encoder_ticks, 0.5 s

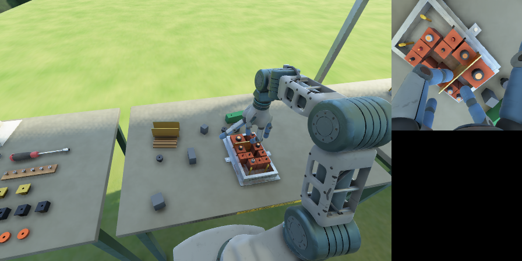R joints 81 -78 16 95 -2 70 0, 469 -180 103, -2 1 -100, 100 -2 -2, 25, tips 0 -22 157, 129 0 133, 0 22 157, -73 0 164. Torso joints 529. Base. Camera 19 147 653, 69 -14 -71, -20 -98 0
2971,1162,2233,3124,2025,2846,2043,25,0,-22,157,129,0,133,0,22,157,-73,0,164,529,0,0,2048

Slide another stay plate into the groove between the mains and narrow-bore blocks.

2932,1168,2222,3096,2019,2885,2088,25,0,-22,157,128,0,133,0,22,157,-42,0,165,529,0,0,2048
